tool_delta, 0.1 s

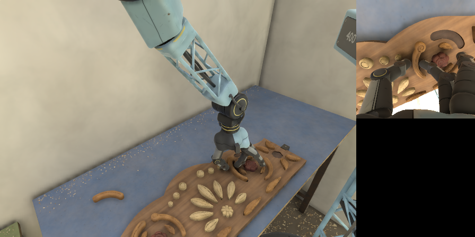R 181 607 570, 13 99 2, 98 -14 15, 21, tips 0 -24 176, 30 106 171, 0 20 179, -30 105 171. Base. Camera 661, -2 56 83, 100 4 0

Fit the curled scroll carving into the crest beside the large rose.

R498485475500500498499t500501500i500509494m500500500r500509494 B500500500
